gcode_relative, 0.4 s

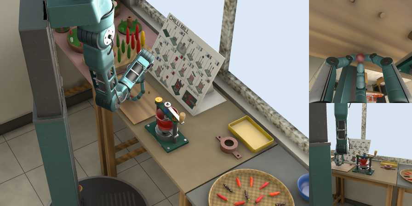R 215 252 39, -19 -20 -96, 29 -95 14, 15, tips 0 -19 151, 16 9 152, -9 5 148. Base. Camera 38 -1448 1590, 12 72 -68, 99 -17 0

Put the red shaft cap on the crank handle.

G91 G1 X-0.7 Y-0.7 Z-3.3 A11.4 B-10.9 C-0.9 S0.1
M100 (index) 0.1 -1.0 -0.6
